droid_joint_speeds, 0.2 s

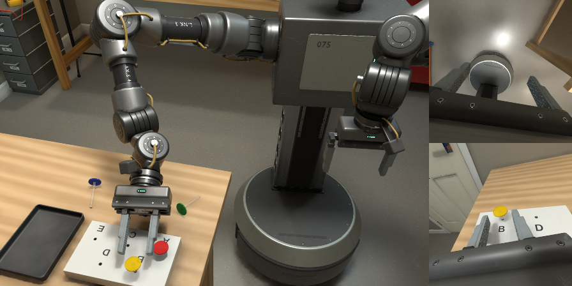R joints -54 123 16 108 17 -32 -69, 667 -453 58, 94 5 -32, 5 -100 0, 43. L joints 138 -6 -124 100 -42 41 -161, 457 -16 107, 0 0 -100, 0 -100 0, 110. Torso joints 533. Camera 1035 -266 654, -75 -7 -65, -9 100 0

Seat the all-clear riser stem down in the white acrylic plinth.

[0.82, -0.14, -0.35, 0.38, -0.90, 0.24, 0.30, 0.80, 0.00, 0.00, 0.00, 0.01, 0.00, 0.00, 0.00, 0.00, 0.000]
